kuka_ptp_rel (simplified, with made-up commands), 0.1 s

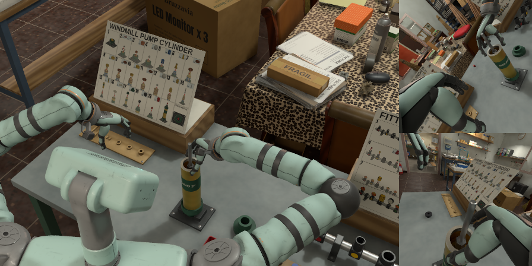R joints 81 79 -69 121 98 -46 72, 467 -119 247, -15 50 -85, 96 29 0, 41, tips 12 3 105, 13 75 106, 5 38 54. L joints 82 58 -42 114 113 -97 58, 466 91 322, 0 0 -100, -71 70 0, 63, tips 12 -1 104, 20 -77 105, 6 -77 105. Torso joints 258. Base. Camera -414 -245 1214, 72 8 -69, 10 -100 -1

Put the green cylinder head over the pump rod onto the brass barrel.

R: GRIP(43.0)
R: SET_middle({middle_x 0.0, middle_y -0.1, middle_z 1.8})
L: GRIP(63.4)
